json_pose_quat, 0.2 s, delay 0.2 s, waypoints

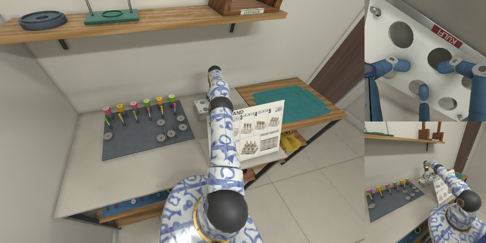R 681 -251 62, -1 -15 -99, -3 99 -15, 46, tips 0 -35 134, 26 14 132, -27 13 132. Base. Head -14 50. Camera 14 133 764, 62 -15 -77, -23 -97 0
{"arm": {"position": [0.681, -0.251, 0.062], "rotation": [0.006, 0.013, -0.997, 0.077], "gripper": 0.046, "thumb": [0.000, -0.035, 0.134], "index": [0.026, 0.014, 0.132], "middle": [-0.027, 0.013, 0.132]}, "base": [0.000, 0.000, 0.000], "head": [-0.237, 0.878]}

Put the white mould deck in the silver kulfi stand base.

{"arm": {"position": [0.681, -0.250, 0.063], "rotation": [0.004, 0.015, -0.997, 0.079], "gripper": 0.021, "thumb": [0.000, -0.025, 0.131], "index": [0.018, 0.011, 0.129], "middle": [-0.019, 0.010, 0.129]}, "head": [-0.242, 0.872]}
